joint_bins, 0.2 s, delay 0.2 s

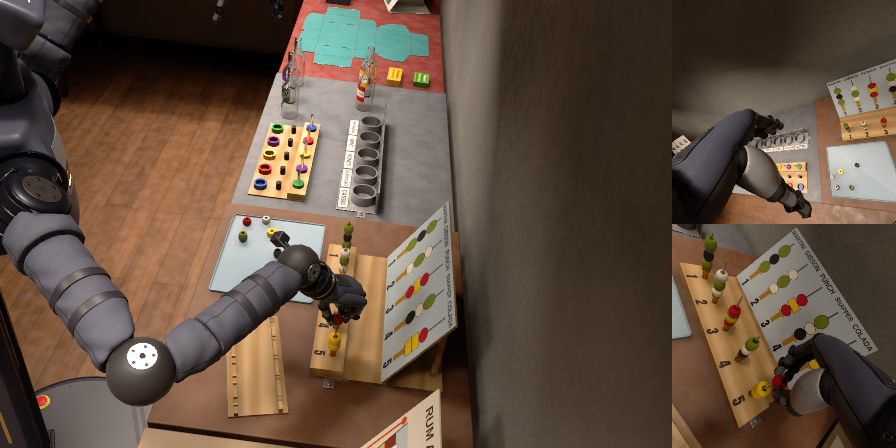R joints 56 66 -59 101 63 -57 23, 574 -336 1006, 0 0 -100, 98 21 1, 12, tips 14 35 124, 23 61 125, 6 62 125, -10 43 56, -22 42 51. L joints 139 21 -88 80 100 -98 60, 490 54 1453, 0 0 -100, -100 0 0, 96, tips 15 12 123, 21 -106 124, 4 -106 125, -13 -107 122, -28 -104 102. Torso joints 772. Base. Camera 195 -1145 1977, 31 71 -64, 94 -33 9

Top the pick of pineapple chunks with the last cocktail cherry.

123 127 127 126 124 134 129 0 128 128 128 128 128 128 128 128 128 128 128 128 128 128 128 128 128 128 129 128 128 128 255 128 128 128 128 128 128 128 128 128 128 128 128 128 128 128 128 128 128 128
